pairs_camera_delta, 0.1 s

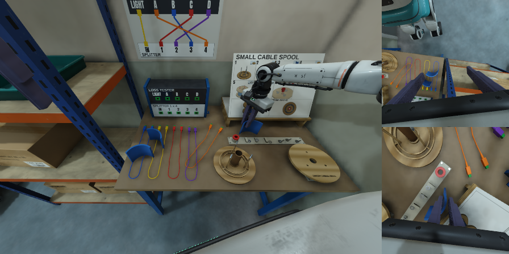R 281 -19 651, 0 70 72, -48 -63 61, 18. L -307 -30 190, 0 70 72, -96 20 -19, 128. Base. Camera 520, 0 -70 -72

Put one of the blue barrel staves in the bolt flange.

R: position x=-1 y=+0 z=+0 rotation rx=+0.1 ry=+0.0 rz=+0.0 grip=-18 | L: position x=+0 y=+0 z=+0 | base forward=+0 left=+0 turn_left=+0.0
